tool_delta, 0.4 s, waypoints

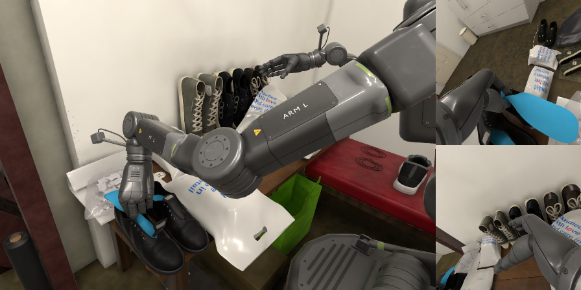R 208 227 969, -78 45 -44, -49 0 87, 96, tips 15 -12 123, 21 106 124, 4 106 125, -13 107 122, -28 104 102. L -191 483 493, -5 100 4, -7 -4 100, 0, tips 3 -37 124, 18 -46 124, 7 -45 63, -10 -43 57, -22 -42 51. Camera 558, 2 49 87, 100 -5 0

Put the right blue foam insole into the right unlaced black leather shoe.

R500500500 L499502496499500500500t512497500i499494501m500501505r500501504l501502503
